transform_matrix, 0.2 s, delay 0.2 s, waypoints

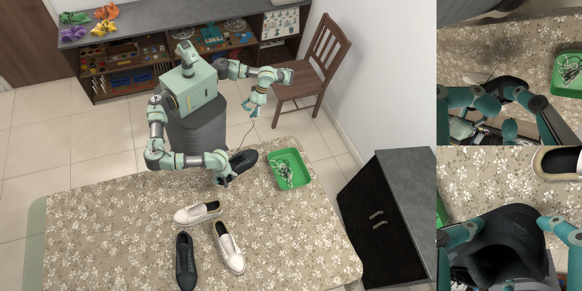R 517 -160 244, -5 19 -98, -83 -55 -7, 88, tips 0 -46 146, 42 25 147, -53 29 146. L 384 145 359, 10 -40 -91, 3 92 -40, 9, tips 0 0 146, 16 -10 109, -17 -9 108. Base. Camera 994 -568 1564, -41 32 -85, 64 77 -1
right matrix: 0.552 -0.833 -0.048 0.517 -0.813 -0.550 0.192 -0.160 -0.186 -0.067 -0.980 0.244; gripper: 0.088; thumb: 0.000 -0.046 0.146; index: 0.042 0.025 0.147; middle: -0.053 0.029 0.146
left matrix: -0.995 0.025 0.098 0.384 -0.016 0.916 -0.402 0.145 -0.100 -0.401 -0.911 0.359; gripper: 0.009; thumb: 0.000 0.000 0.146; index: 0.016 -0.010 0.109; middle: -0.017 -0.009 0.108
base: 0.000 0.000 0.000

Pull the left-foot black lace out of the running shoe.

right matrix: 0.550 -0.835 -0.038 0.517 -0.813 -0.545 0.204 -0.161 -0.191 -0.081 -0.978 0.244; gripper: 0.074; thumb: -0.001 -0.022 0.140; index: 0.016 0.012 0.141; middle: -0.016 0.005 0.138
left matrix: -0.997 0.011 0.083 0.437 -0.018 0.938 -0.347 0.081 -0.082 -0.347 -0.934 0.342; gripper: 0.011; thumb: 0.000 -0.001 0.146
base: 0.000 -0.001 0.001
